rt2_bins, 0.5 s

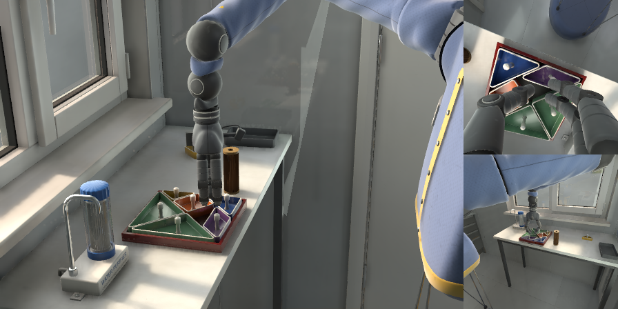R 625 -234 88, -3 5 -100, -24 97 6, 21, tips 0 -23 177, 15 23 178, -15 19 177. Base. Camera 282 1115 746, 20 -91 -37, -98 -20 -2

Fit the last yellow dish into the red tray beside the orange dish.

0 160 44 129 126 122 119 218 128 128 128 128 127 128 128 129 129 128 128 128
